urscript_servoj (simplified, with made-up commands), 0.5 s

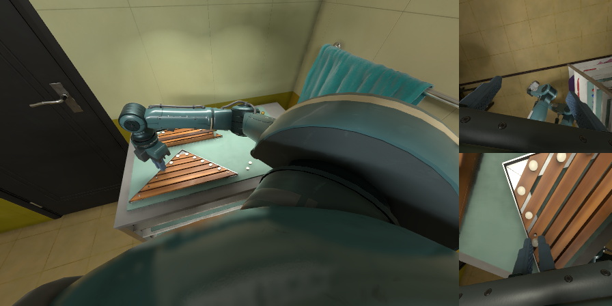R joints 59 34 -63 93 65 -99 -47, 484 -165 56, 0 0 -100, -99 -15 0, 11. L joints 98 97 -78 121 -81 107 -123, 302 435 237, 1 0 -100, 52 -85 0, 110. Torso joints 265. Base. Head -51 48. Camera 79 -61 503, 42 -52 -75, -78 -63 0
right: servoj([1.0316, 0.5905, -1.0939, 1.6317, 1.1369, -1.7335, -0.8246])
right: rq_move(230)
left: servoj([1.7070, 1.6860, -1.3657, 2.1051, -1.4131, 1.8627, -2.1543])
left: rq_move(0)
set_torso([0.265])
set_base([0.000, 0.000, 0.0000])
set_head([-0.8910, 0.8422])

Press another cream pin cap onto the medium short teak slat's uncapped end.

right: servoj([1.0064, 0.5970, -1.1042, 1.6141, 1.1172, -1.6976, -0.8441])
right: rq_move(255)
set_base([0.000, 0.000, 0.0003])
